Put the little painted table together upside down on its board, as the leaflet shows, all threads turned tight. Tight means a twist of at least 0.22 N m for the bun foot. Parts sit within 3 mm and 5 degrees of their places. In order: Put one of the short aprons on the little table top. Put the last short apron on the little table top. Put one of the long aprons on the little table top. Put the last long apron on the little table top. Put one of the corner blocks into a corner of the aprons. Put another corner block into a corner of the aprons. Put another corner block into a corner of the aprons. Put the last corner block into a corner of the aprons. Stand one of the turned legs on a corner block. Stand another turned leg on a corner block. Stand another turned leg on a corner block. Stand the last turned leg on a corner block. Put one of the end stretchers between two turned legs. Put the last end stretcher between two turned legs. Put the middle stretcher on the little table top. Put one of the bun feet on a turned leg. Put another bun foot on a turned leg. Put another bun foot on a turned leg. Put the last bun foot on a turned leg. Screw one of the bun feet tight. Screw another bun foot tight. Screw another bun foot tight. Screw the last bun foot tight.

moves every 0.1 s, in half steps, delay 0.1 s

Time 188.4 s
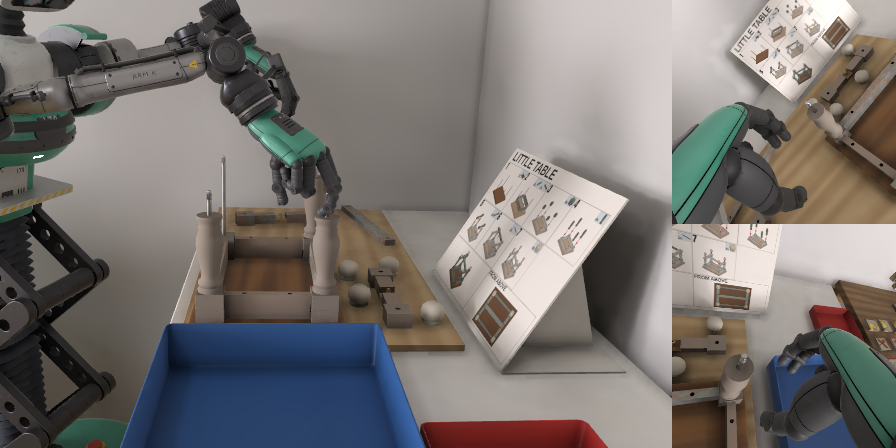C516 R489556476504598520590505457055t515511625i522582626m505580626r490540566l479539560e385525456 L467538576501600501403500525054t515488625i523419626m506419626r490460566l478461560e417507663

R426472431491506504500t500501500
R426472431493504503500
R428474430493506503500
R428474430492506506500
R428474430492506506500
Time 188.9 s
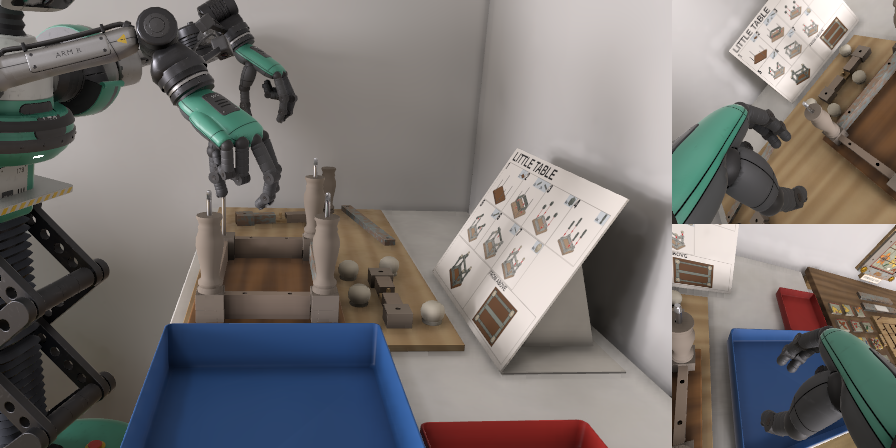C516 R470549457503599512587503451054t515512625i524581625m506581626r490540566l479539560e367522443 L467538576500600501403500526054t515488625i523419626m506419626r490460566l478461560e417506663

R426474431491506504500
R426474431491504504500
R426474431493504503500e437486483
R428474430493506503500
R430474433493506503500
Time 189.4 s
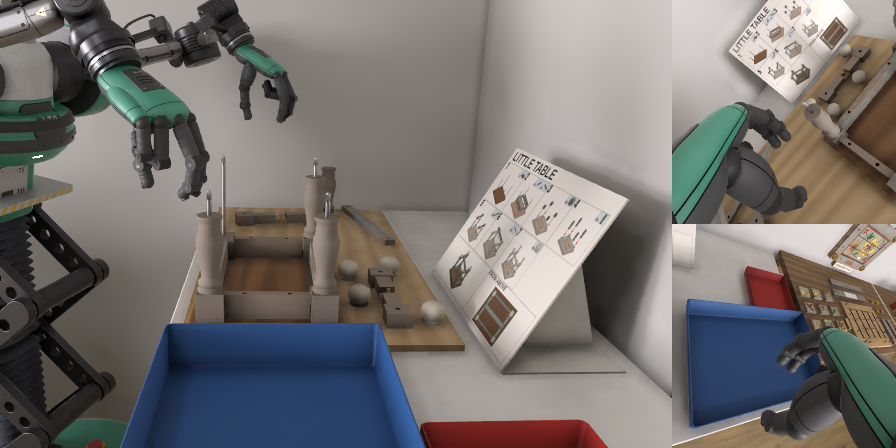C516 R450542438500600504585502447054t515512625i524581625m506581626r490540566l479539560e350520437 L467538576500600501403500526054t515488625i523419626m506419626r490460566l478461560e417507663

R441478444493504503500
R456482457495504503500
R477490478
hold
hold
